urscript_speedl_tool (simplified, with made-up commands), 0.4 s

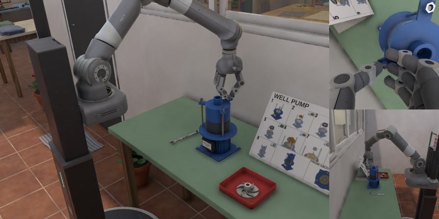R 238 628 1351, 1 100 0, -99 1 -16, 7, tips 0 -15 175, 30 11 177, 0 16 178, -30 11 176. Camera 891, -4 45 89, 100 8 0

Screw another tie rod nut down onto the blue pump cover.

speedl(in_tool([0.000, 0.000, 0.000, 0.00, 0.00, 0.00]), a=5)
rq_move(235)
set_thumb([0.000, -0.023, 0.008])
set_index([0.000, 0.008, 0.000])
set_middle([0.000, 0.025, 0.005])
set_ring([0.000, 0.008, 0.000])
